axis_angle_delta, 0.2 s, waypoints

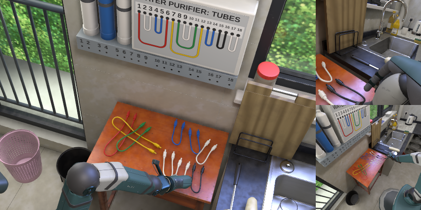R 490 -273 142, 52 14 -85, 34 -94 6, 15, tips 15 25 124, 15 67 126, 6 44 75. Base. Camera -333 -455 1649, 59 22 -78, 40 -91 4

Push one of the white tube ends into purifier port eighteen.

position: 4.7 4.0 -2.2; rotation: 0.55 -0.82 0.13 7.4; gripper: 0.5; thumb: 0.1 0.8 -0.2; index: 0.2 -1.0 -0.3; middle: 0.0 0.0 -0.3
base: 0.0 0.0 0.0
